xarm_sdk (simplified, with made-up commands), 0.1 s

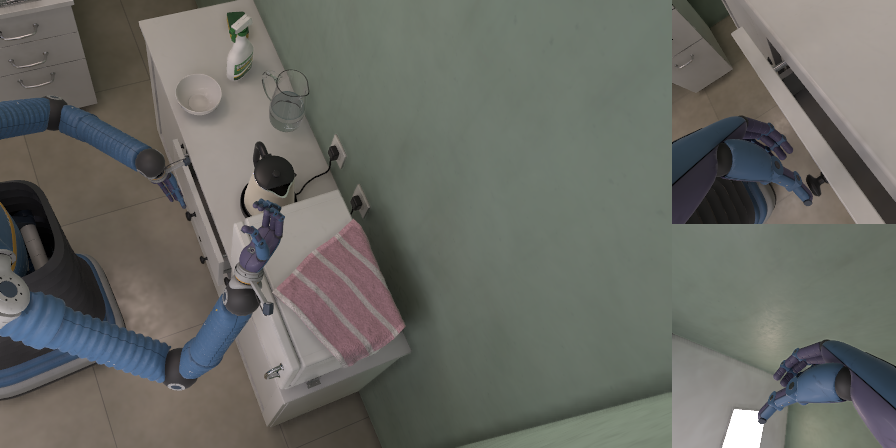R 605 -434 1488, -19 26 95, 91 41 7, 42, tips 15 13 144, 23 70 142, 6 70 142, -10 71 137. L 591 15 701, 22 -61 -76, -5 -79 61, 54, tips 15 -7 144, 23 -76 142, 6 -76 142, -10 -77 137. Camera 307 -900 2775, 32 28 -91, 88 -44 17
right.set_servo_cartesian([604.8, -434.2, 1488.4, 4.1, -18.4, -67.1])
right.set_gripper_position(307)
right.move_thumb(15.3, 13.2, 144.2)
right.move_index(23.0, 70.1, 142.0)
right.move_middle(5.9, 70.4, 141.9)
right.move_ring(-10.4, 70.7, 137.4)
left.set_servo_cartesian([590.7, 14.8, 701.2, 141.1, -11.8, 5.4])
left.set_gripper_position(393)
left.move_thumb(15.0, -7.0, 144.0)
left.move_index(23.0, -75.8, 142.0)
left.move_middle(5.9, -75.8, 141.9)
left.move_ring(-10.4, -76.5, 137.5)

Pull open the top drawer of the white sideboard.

right.set_servo_cartesian([604.8, -434.3, 1488.3, 4.1, -18.4, -67.1])
right.set_gripper_position(306)
right.move_thumb(15.3, 12.9, 144.1)
right.move_index(22.9, 70.6, 142.3)
right.move_middle(5.9, 70.5, 141.9)
right.move_ring(-10.4, 70.3, 137.5)
left.set_servo_cartesian([592.8, 0.5, 688.6, 141.2, -11.7, 4.9])
left.set_gripper_position(327)
left.move_thumb(15.0, -14.0, 145.0)
left.move_index(23.0, -72.0, 142.0)
left.move_middle(5.9, -73.8, 141.9)
left.move_ring(-10.4, -73.0, 137.5)
